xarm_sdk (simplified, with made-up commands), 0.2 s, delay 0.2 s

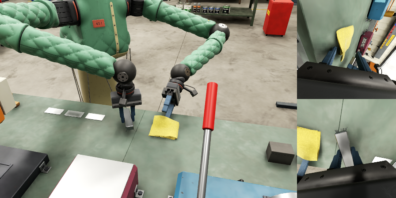R 777 -193 46, 0 0 -100, -33 -95 0, 30. L 826 -40 41, 52 -72 -47, 27 -38 88, 60. Camera 1492 -519 636, -72 43 -54, 52 85 -2
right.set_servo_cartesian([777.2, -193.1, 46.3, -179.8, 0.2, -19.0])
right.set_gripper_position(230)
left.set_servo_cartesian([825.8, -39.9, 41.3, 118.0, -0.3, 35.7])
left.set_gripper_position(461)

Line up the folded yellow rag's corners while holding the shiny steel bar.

right.set_servo_cartesian([776.6, -193.7, 48.1, -179.9, 0.2, -19.0])
right.set_gripper_position(2)
left.set_servo_cartesian([838.7, -56.4, 42.6, 117.8, -0.4, 35.8])
left.set_gripper_position(464)
